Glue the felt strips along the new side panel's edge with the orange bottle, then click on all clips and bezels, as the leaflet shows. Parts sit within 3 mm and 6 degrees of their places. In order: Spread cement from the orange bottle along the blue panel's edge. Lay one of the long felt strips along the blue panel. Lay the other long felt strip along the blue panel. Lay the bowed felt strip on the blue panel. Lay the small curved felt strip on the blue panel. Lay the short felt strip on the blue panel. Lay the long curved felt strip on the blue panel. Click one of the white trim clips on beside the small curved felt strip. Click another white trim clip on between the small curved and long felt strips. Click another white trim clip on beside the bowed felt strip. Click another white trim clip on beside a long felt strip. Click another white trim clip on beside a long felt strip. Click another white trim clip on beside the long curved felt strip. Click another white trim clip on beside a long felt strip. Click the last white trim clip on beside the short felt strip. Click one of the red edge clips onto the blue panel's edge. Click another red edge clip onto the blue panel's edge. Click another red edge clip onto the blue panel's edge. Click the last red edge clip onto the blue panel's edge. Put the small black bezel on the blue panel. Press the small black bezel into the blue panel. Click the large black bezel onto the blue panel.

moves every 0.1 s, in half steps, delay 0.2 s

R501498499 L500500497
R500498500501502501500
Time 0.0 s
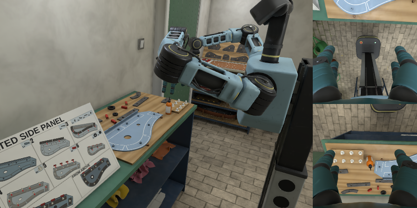C523 R557594572500600500456500410111t519434631i519566631m481566631r481434631e632524578 L524576489500600500544500590111t519566631i519434631m481434631r481566631e515534414

R496500507503506503500
R490504518507516510500 L503498497
R481508538510530518500e508500500
R474512556513542527500e513498499
R468510576515554535500e516498499
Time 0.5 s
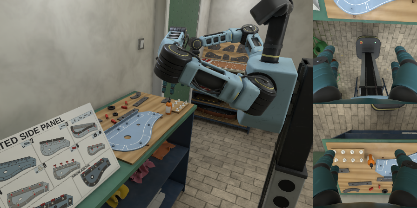C523 R556594574498600501452500412111t519434631i519566631m481566631r481434631e632524579 L524576489500600500544500590111t519566631i519434631m481434631r481566631e515534414

R464508592517564545500e521500499
R461504606515570555500e527502499
R464498617511574565500e530502499
R468490621505574574500e534502497
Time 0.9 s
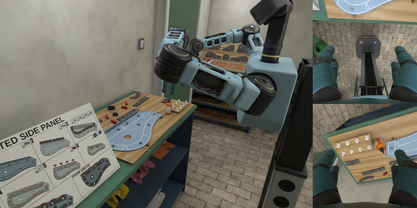C523 R550596586481597512429495430111t519434631i519566631m481566631r481434631e635524578 L524576489500600500544500590111t519566631i519434631m481434631r481566631e516534414

R477482619498570581500e538504499
R485478607488562588500e540508497
R495476589477552590500e542510497
R507478564463540590500e544514496
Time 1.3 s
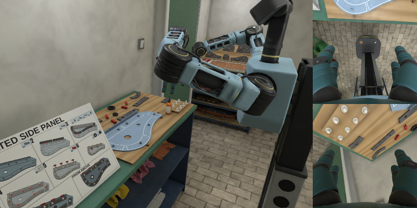C523 R543595608453583530413463466111t519434631i519566631m481566631r481434631e641525578 L524576489500600500544500590111t519566631i519434631m481434631r481566631e516534414

R521482538449526585500e545516497
R537486514436510577500e551524498
R557488495423498570500e558532496
R578486485416490560500e565540492
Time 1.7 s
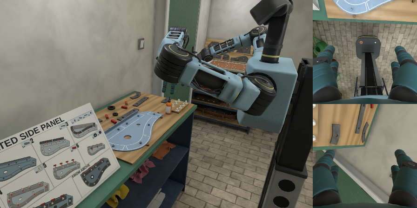C523 R543591622424556533441420500111t519434631i519566631m481566631r481434631e649526577 L524576489500600500544500590111t519566631i519434631m481434631r481566631e516534414

R592482482415484548500e567546491
R595484482421480536500e561550491
R592494477428476524500e552556493
R585508469431472512500e541560496
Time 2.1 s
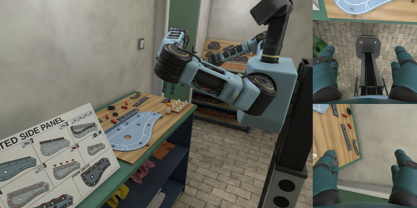C523 R554588621406533509473413541111t519434631i519566631m481566631r481434631e660532576 L524576489500600500544500590111t519566631i519434631m481434631r481566631e516534414

R579522458435468502500e534562497
R574534450435466494500e523560500
R568540444438466485500e516556502
R564542442441466480500e507550504
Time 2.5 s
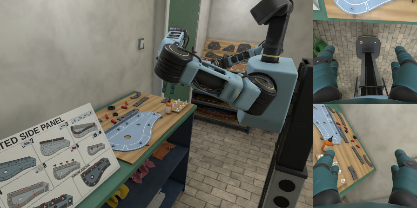C523 R570588616404522483473435571111t519434631i519566631m481566631r481434631e669541574 L524576489500600500544500590111t519566631i519434631m481434631r481566631e515534414

R557542444448468476500e501546507
R553540448455468474500e496538507
R546534455461472474500e493530507
R540528461466476474500e493524507
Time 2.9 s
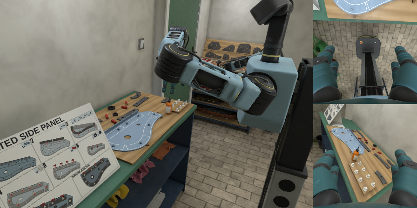C523 R582595606412520457453467582111t519434631i519566631m481566631r481434631e671550574 L524576489500600500544500590111t519566631i519434631m481434631r481566631e515534414

R531522469475480477500e493520507
R524516476480484483500e494518506
R516510485489490489500
hold
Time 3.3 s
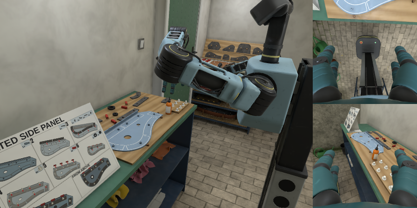C523 R589601599423522440438493578111t519434631i519566631m481566631r481434631e671554575 L524576489500600500544500590111t519566631i519434631m481434631r481566631e516534414

R503500494
R501498496
hold
hold
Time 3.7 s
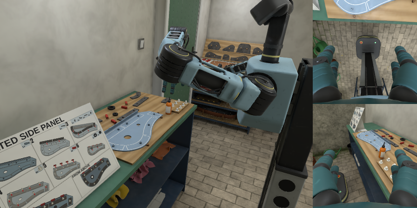C523 R591603597427523436434500575111t519434631i519566631m481566631r481434631e670555575 L524576489500600500544500590111t519566631i519434631m481434631r481566631e515534414

hold
hold
R501496496
R503496494
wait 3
R500522497t500503500i500497500m500497500r500503500 L500500477
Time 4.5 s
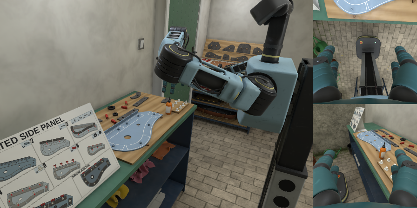C523 R591602596427523436434500575111t519434631i519566631m481566631r481434631e671555575 L524576489500600500544500590111t519566631i519434631m481434631r481566631e516534414

R500552497t500512500i500488500m500488500r500512500 L499502453
R500596497t500512500 L496502411
R500624494500498500500t500511500i500489500m500489500r500511500 L494502377
R500620494t500511500i500489500m500489500r500511500 L494502351
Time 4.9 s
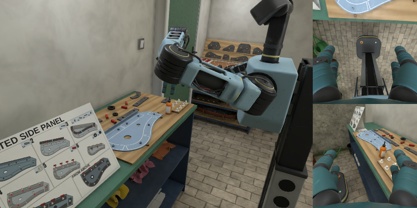C523 R591606597427522436434500575107t519438631i519562631m481562631r481438631e669556576 L524576486500600500544500590111t519566631i519434631m481434631r481566631e515535411

R501594496t500511500i500489500m500489500r500511500 L495502342
R501554496t500511500i500489500m500489500r500511500 L495504339
Rt500500499i500499500m500499500r500501500 L494504337e572538356
Rt500509499i500486499m500486499r500514499 L490506333
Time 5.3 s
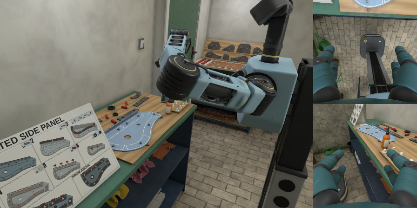C523 R591626596427521435433500575078t519454631i519548632m481548632r481452632e658563582 L523577463500600501544499590111t519566631i519434631m481434631r481566631e518539388

R501500499t500503500i500496500m500496500r500504500 L486506329
L481506330
Ri500501500m500501500r500499500 L480506334
L480506343
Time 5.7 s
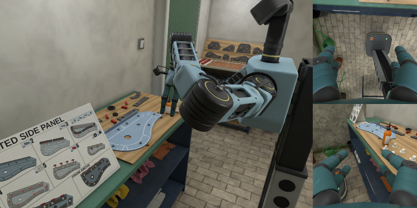C523 R591629596427522435433500575060t519462631i519538631m481538631r481462631e656564582 L521578434500600501544499590111t519566631i519434631m481434631r481566631e534548362

L481506353
L485504380e585522464
L491504411e562508478
L496500450
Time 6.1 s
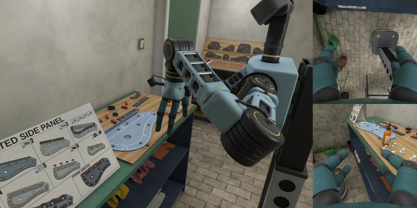C523 R591629596427522435434500575061t519461631i519539631m481539631r481461631e656564582 L517579407500600501544499590111t519566631i519434631m481434631r481566631e555557348

hold
hold
L500500497
hold
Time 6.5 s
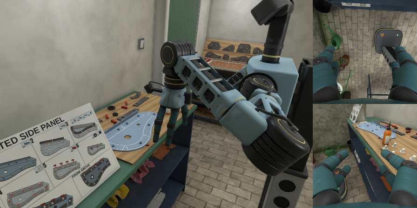C523 R591629596427522435434500575061t519461631i519539631m481539631r481461631e656564582 L516579396500600500544499590111t519566631i519434631m481434631r481566631e563558346

B501500500
B508504503
B520510508
B534517513
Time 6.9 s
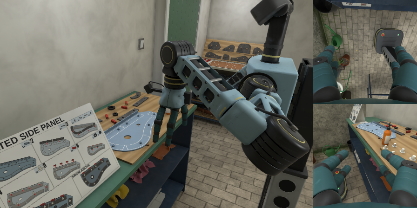C523 R591629596427522435434500575061t519461631i519539631m481539631r481461631e656564582 L516579396500600500544500590111t519566631i519434631m481434631r481566631e563558346

B544522518
B550525520
B551525520
B547523518
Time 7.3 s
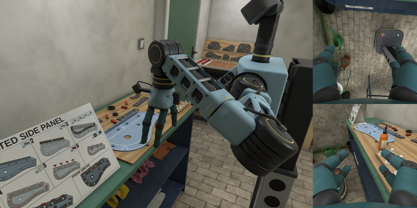C523 R573629595429522433431500572061t519461631i519539631m481539631r481461631e637564583 L505579392500600500541500591111t519566631i519434631m481434631r481566631e552558343

B538519515
B525512510
B511505505
hold
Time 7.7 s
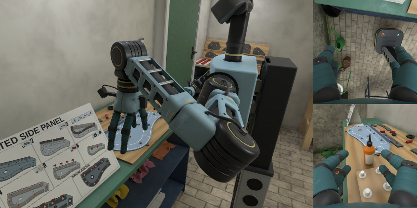C523 R542629592433523429427500569061t519461631i519539631m481539631r481461631e609564583 L485580385501600500536500593111t519566631i519434631m481434631r481566631e537558340

hold
hold
hold
hold
